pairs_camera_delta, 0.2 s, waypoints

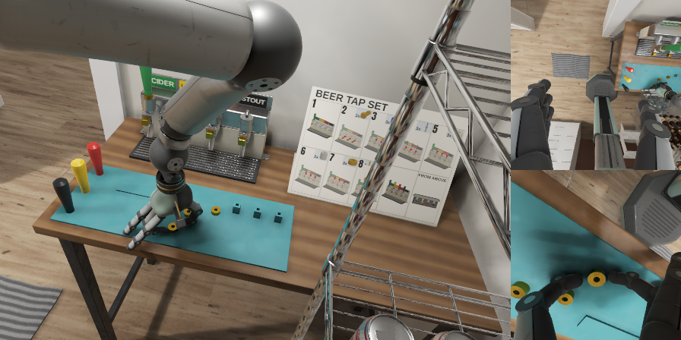R -198 143 822, -12 75 65, -88 22 -42, 34, tips 0 -27 129, 23 103 129, 0 25 130, -23 102 129. L -584 -461 607, -12 74 66, 98 21 -5, 126, tips 0 76 145, 23 -74 147, 0 -74 147, -23 -74 147. Base. Camera 671, 12 -74 -66

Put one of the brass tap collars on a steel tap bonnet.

R: position x=-1 y=+2 z=+1 rotation rx=+0.1 ry=+0.0 rz=+0.0 grip=+1 thumb thumb_x=+0 thumb_y=+0 thumb_z=+0 index index_x=+0 index_y=+0 index_z=+0 middle middle_x=+0 middle_y=+0 middle_z=+0 ring ring_x=+0 ring_y=+1 ring_z=+0 | L: position x=+0 y=+0 z=+0 rotation rx=-0.1 ry=+0.0 rz=+0.0 | base forward=+0 left=+0 turn_left=+0.0
